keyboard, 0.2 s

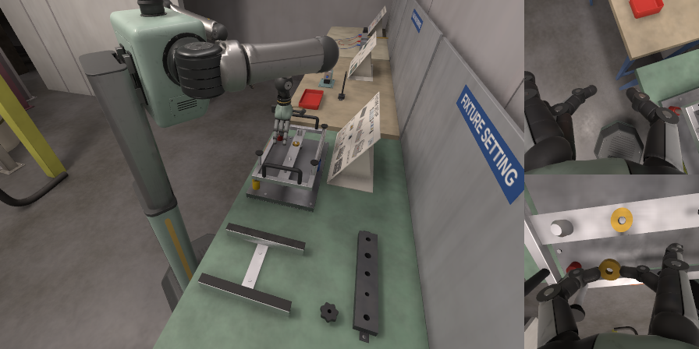R 92 633 1017, 5 100 -2, -34 0 -94, 25, tips 0 -24 129, 23 85 143, 0 18 130, -23 80 145. L -90 530 1339, 39 81 43, 76 -2 -65, 44, tips 0 31 145, 23 -102 129, 0 -30 147, -23 -100 132. Base. Camera 772, -1 66 75, 100 2 0

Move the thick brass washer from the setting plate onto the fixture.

R> d12 r4 s14 e4 x15
